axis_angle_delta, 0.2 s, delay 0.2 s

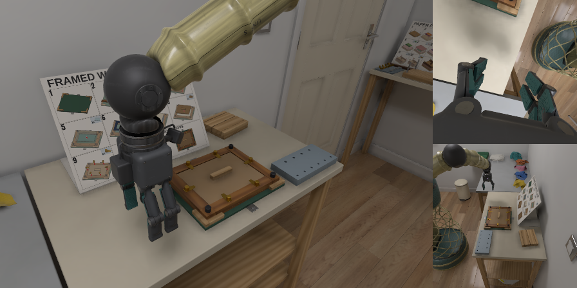R 630 157 943, 0 0 -100, -100 3 0, 77. Camera 289 323 1316, 63 -58 -52, -65 -76 5

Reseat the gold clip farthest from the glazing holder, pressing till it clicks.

position: -0.4 3.8 0.5; rotation: 0.48 -0.88 0.02 0.4; gripper: 8.0
